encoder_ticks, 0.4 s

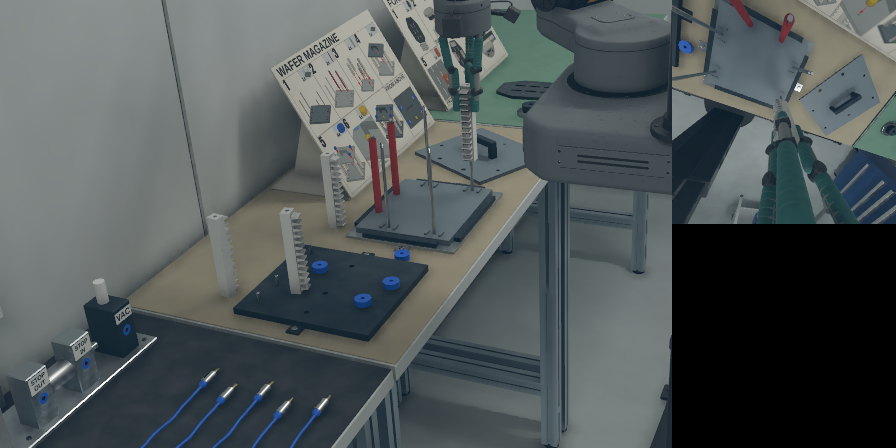R joints 48 -16 28 131 -7 24 -102, 403 -265 189, -1 -1 -100, 91 -42 0, 23. Torso joints 936. Base. Camera -254 1369 841, 46 -77 -45, -88 -46 -10
2590,1867,2362,3543,1964,2326,892,23,936,0,0,2048

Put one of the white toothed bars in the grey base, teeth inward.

2587,1871,2487,3549,1987,2173,940,0,936,0,0,2048
